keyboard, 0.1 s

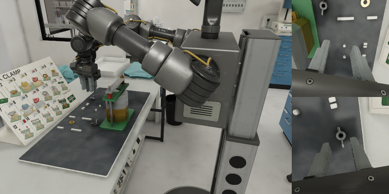R -309 488 1121, 0 100 0, -97 0 23, 35. L -269 388 913, 0 100 2, -88 -1 47, 37. Base. Camera 1386, 0 43 90, 100 0 0

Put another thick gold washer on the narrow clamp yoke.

L> a19 f15 s9
